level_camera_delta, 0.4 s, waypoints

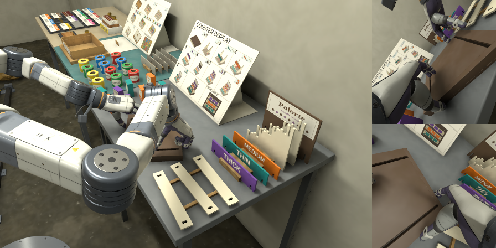R -49 626 731, -30 95 -7, 82 29 49, 96, tips 15 -12 123, 23 103 125, 7 106 126, -10 40 66, -21 39 60. L -185 630 869, 38 89 24, -92 38 7, 77, tips 13 0 124, 24 -92 125, 6 -92 125, -10 -40 66, -21 -39 59. Base. Camera 664, 0 59 81, 100 0 0

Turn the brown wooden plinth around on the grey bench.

R498500501500499501500t500500500i501496501m500500500r500500500l501500500 L500500499500500500485t503495501i500500500m500500500r500500500l500500500 B500500500
